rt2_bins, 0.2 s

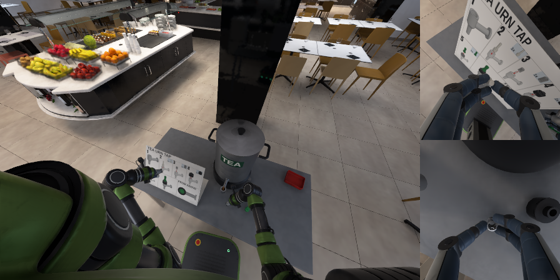R 383 -76 34, 9 3 -100, 50 -86 2, 9, tips 0 -12 145, 12 13 146, -12 15 146. L 369 381 278, 43 8 -90, 49 -85 16, 0, tips 0 10 145, 12 -9 147, -12 -4 145. Base. Camera 107 17 991, 61 13 -78, 22 -98 0

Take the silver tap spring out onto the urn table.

0 128 128 125 128 128 128 255 128 128 128 128 128 128 128 128 128 128 128 128 128 128 128 255 128 128 128 128 128 128 128 128 128 128 128 128
